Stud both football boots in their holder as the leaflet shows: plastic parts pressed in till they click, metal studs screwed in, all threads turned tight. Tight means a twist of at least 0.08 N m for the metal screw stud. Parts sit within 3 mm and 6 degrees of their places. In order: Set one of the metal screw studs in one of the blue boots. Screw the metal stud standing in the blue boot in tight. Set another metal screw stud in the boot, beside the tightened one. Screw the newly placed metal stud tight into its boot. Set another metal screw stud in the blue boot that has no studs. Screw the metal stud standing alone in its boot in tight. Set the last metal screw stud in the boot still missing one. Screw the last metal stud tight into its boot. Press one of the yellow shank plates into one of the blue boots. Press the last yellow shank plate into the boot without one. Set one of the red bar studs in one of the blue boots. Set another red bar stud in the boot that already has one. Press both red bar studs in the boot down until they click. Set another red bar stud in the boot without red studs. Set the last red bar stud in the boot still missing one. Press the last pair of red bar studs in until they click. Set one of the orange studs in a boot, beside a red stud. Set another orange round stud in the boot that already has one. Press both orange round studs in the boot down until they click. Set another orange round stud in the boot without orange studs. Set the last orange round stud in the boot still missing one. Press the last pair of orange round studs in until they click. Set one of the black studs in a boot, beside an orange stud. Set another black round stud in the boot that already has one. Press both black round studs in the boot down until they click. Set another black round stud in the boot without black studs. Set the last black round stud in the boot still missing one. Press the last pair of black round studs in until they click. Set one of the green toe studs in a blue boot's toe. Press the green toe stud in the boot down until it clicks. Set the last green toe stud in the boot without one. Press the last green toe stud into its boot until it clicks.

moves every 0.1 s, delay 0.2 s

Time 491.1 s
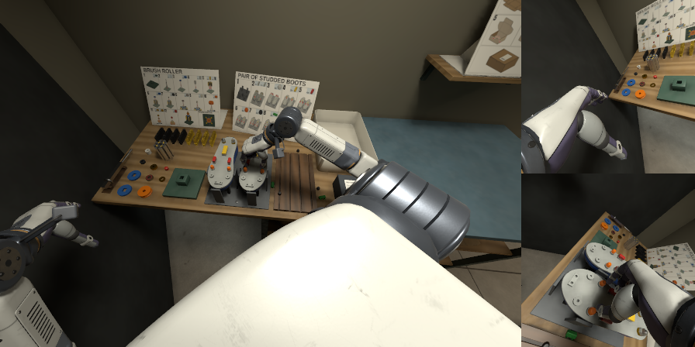C554 R492629351499600500401499515028t515517624i515577625m506543574r490541566l478539560e587603315 L389605286496598520568518429096t515512623i521394624m504394625r487393622l472396602e412626206 E460554

R527487500500518500500t500505500i500497500r500500499e520497481
R541495499501528500500t501516497i502487497m500500498r500500498l501500498e527502463
R550507497501535499500t500501500i500499500m500501500r500499500l501500500e527509446
R551516495501538499500t501510498i501488497m500500499r500500499l500500499e519516437
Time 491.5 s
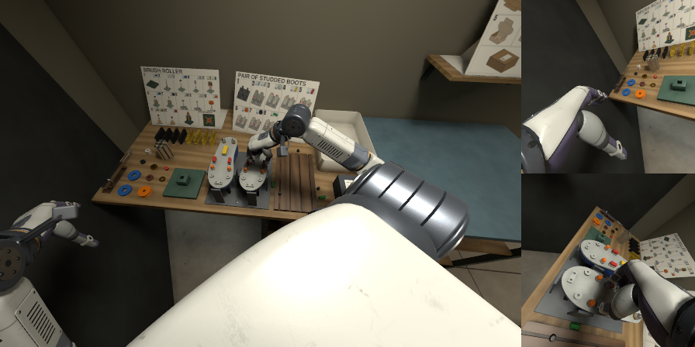C554 R499625351499600501405499531017t515524624i515569625m506543574r490541566l478539560e591602312 L389605286496598520568518429096t515512623i521394624m504394625r487393622l472396602e412626206 E460554

R547522492500539498500t500495501i499504501m500500501r500500501l500500501e509520434
R541527490501539498500t501508498i501492498m500500499r500500499l500500499e499523435
R534531488501540498500t499495502i499506502m500500501r500500501l500500501
R527533486501539498500
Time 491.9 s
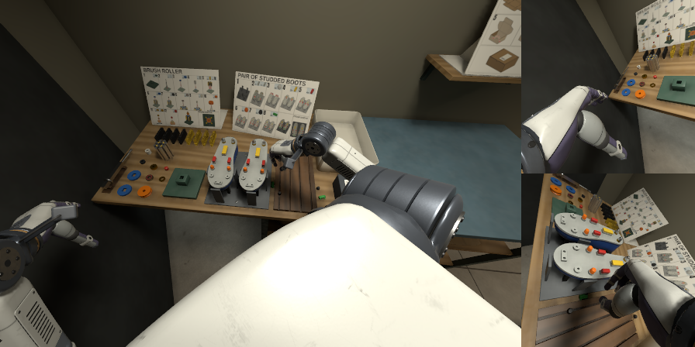C554 R518631349501600501432500573008t516530623i516562624m506543573r490540565l479539559e598608290 L389605286496598520568518429096t515512623i521394624m504394625r487393622l472396602e411626207 E460554

R520535484500539498500
R514536483500539498500t500498500
R507534484500535498500
R501527487500527499500
